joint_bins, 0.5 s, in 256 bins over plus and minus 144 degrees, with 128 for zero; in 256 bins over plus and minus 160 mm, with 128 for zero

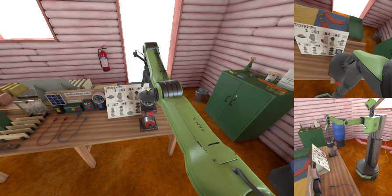R joints 89 4 29 -110 33, 687 -187 417, -35 35 -87, 72 -49 -49, 38, tips 15 -12 123, 20 42 63, 5 40 64, -13 103 122. Torso joints 721. Base. Head -18 36. Camera 134 -27 732, 77 -24 -59, -30 -95 0

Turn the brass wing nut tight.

127 127 128 129 83 102 128 128 128 128 128 128 128 128 128 128 128 128 128 128 128 128 128 128
